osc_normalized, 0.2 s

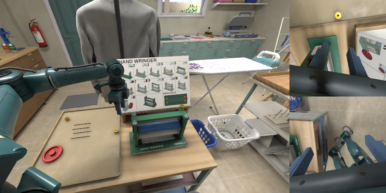R 337 -300 355, 0 0 -100, -69 -72 0, 110. L 459 293 189, 0 0 -100, 98 18 0, 41. Base. Head 21 36. Camera 110 32 575, 75 29 -59, 36 -93 0

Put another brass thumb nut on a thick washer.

[0.000, 0.000, 0.000, 0.000, 0.000, 0.000, -1.00, -0.050, 0.126, -0.302, -0.002, 0.002, 0.243, 0.26, 0.000, 0.000, 0.000, 0.000, 0.000]
